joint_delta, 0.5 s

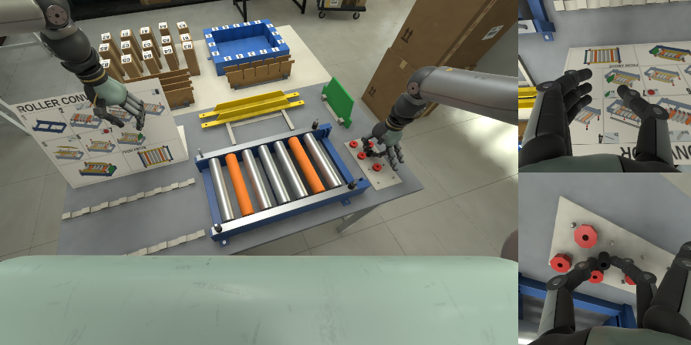R joints 90 46 -121 67 -61 12 -115, 588 -438 32, 0 0 -100, -67 -75 0, 18, tips 0 -20 145, 23 103 129, 0 16 147, -23 100 132. L joints 121 48 -133 87 -72 21 45, 568 400 214, 0 0 -100, -18 98 0, 38, tips 0 29 145, 23 -27 147, 0 -27 147, -23 -27 146. Torso joints 750. Base. Head 0 60. Camera 122 0 680, 50 0 -87, 0 -100 0

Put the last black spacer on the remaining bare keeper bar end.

R509504501507492499500482t500506498i500492507m500488495r500495504 L506500502499493504498501t500500500i500500500m500500500r500500500 B500500500
